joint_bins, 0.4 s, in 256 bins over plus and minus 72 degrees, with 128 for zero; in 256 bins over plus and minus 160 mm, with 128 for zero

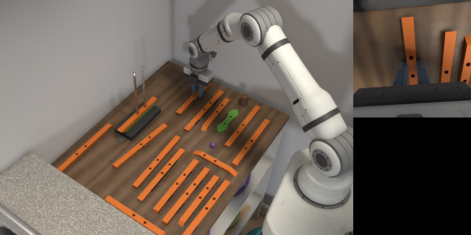R joints 28 56 82 0 42 -112, 612 -298 14, 0 0 -100, -99 11 0, 20. Torso joints 506. Base. Camera 106 820 1168, 32 -60 -73, -88 -48 0

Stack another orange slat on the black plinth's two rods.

127 124 130 128 130 129 30 128 128 128 128
